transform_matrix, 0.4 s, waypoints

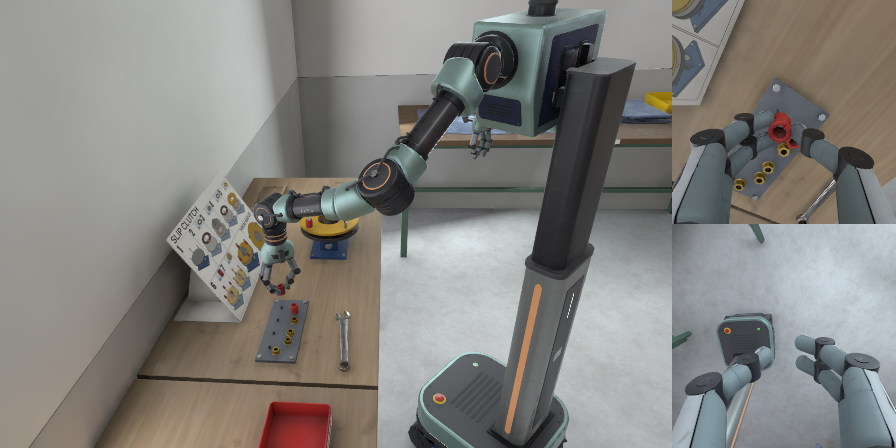R 363 -321 1040, 0 0 -100, 0 -100 0, 22, tips 0 -20 145, 12 19 146, -12 19 147. L 363 602 930, 0 0 -100, -30 -95 0, 14, tips 0 14 145, 12 -18 147, -12 -15 146. Base. Camera -502 1142 1699, 66 -56 -50, -67 -74 -4
right matrix: 1.000 0.003 0.000 0.363 0.003 -1.000 0.002 -0.321 0.000 -0.002 -1.000 1.040; gripper: 0.022; thumb: 0.000 -0.020 0.145; index: 0.012 0.019 0.146; middle: -0.012 0.019 0.147
left matrix: 0.954 -0.301 -0.005 0.363 -0.301 -0.954 0.001 0.602 -0.005 0.001 -1.000 0.930; gripper: 0.014; thumb: 0.000 0.014 0.145; index: 0.012 -0.018 0.147; middle: -0.012 -0.015 0.146
base: 0.000 0.000 0.000

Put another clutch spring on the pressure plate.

right matrix: 1.000 0.003 0.000 0.363 0.003 -1.000 0.003 -0.321 0.000 -0.003 -1.000 1.040; index: 0.012 0.018 0.146
left matrix: 0.954 -0.300 -0.006 0.381 -0.300 -0.954 -0.002 0.520 -0.005 0.004 -1.000 0.982; gripper: 0.000; thumb: 0.000 0.001 0.140; index: 0.012 -0.006 0.143; middle: -0.012 -0.005 0.143
